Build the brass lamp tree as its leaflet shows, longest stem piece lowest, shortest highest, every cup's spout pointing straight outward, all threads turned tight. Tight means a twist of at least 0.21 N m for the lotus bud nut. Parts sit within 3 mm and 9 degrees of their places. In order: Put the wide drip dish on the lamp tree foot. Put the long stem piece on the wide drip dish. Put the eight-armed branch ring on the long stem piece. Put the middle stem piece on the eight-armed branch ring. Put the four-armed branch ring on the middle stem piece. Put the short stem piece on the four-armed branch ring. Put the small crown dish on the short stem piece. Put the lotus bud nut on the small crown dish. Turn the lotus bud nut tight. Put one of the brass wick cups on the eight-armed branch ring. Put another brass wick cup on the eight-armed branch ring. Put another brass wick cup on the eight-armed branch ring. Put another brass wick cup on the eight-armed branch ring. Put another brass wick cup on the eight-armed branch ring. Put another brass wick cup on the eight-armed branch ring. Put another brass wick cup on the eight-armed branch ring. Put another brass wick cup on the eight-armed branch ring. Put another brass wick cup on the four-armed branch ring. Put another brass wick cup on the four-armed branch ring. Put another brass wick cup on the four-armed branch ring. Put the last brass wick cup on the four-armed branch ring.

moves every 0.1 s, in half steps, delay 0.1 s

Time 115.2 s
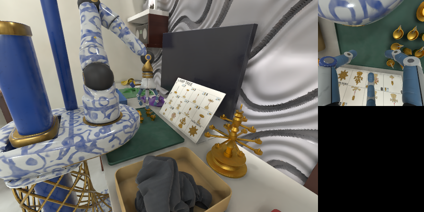C522 R479576440501599487498513599075t500454646i539523646m461523646e419461434

R403546562501496503500e443524503
R400548561504496502500e444524499
R399550558506496502500e448524494
R397552551507498503500e452524491
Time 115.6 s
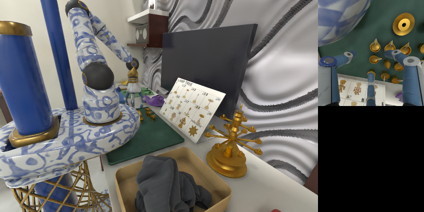C522 R457587452502599488495512599075t500454646i539523646m461523646e405468434

R500500500500500500500
hold
hold
hold
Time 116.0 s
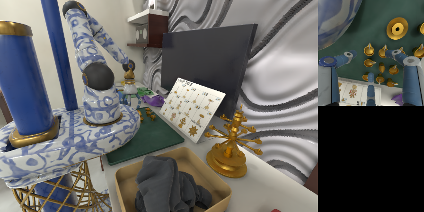C522 R457587452502599488495512599075t500454646i539523646m460523646e405467433

hold
hold
Re520486499
R500500500e553464491
